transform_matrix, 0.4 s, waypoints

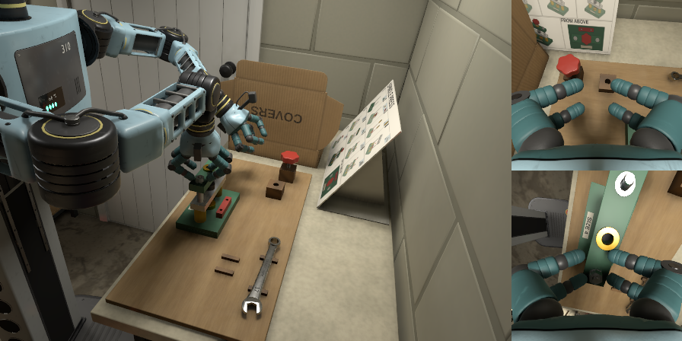R 407 13 990, -2 17 -99, 100 10 0, 25, tips 19 -21 109, 19 20 109, -19 21 109, -19 -21 109. L 533 193 992, 76 -7 -64, -9 -100 0, 30, tips 19 23 109, 19 -23 109, -19 -24 109, -19 24 109. Base. Camera 563 -669 1443, -4 85 -52, 99 9 7
right matrix: -0.095 0.995 -0.021 0.407 0.981 0.097 0.168 0.013 0.169 -0.005 -0.986 0.990; gripper: 0.025; thumb: 0.019 -0.021 0.109; index: 0.019 0.020 0.109; middle: -0.019 0.021 0.109; ring: -0.019 -0.021 0.109
left matrix: 0.642 -0.095 0.761 0.533 -0.061 -0.995 -0.073 0.193 0.765 0.000 -0.644 0.992; gripper: 0.030; thumb: 0.019 0.023 0.109; index: 0.019 -0.023 0.109; middle: -0.019 -0.024 0.109; ring: -0.019 0.024 0.109
base: 0.000 0.000 0.000

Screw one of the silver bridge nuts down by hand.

right matrix: -0.844 0.516 -0.149 0.391 0.509 0.857 0.086 0.003 0.172 -0.003 -0.985 0.990; ring: -0.019 -0.021 0.110
left matrix: 0.642 -0.095 0.761 0.532 -0.061 -0.995 -0.073 0.193 0.765 0.000 -0.644 0.992; gripper: 0.029; thumb: 0.019 0.022 0.109; middle: -0.019 -0.023 0.109; ring: -0.019 0.023 0.109
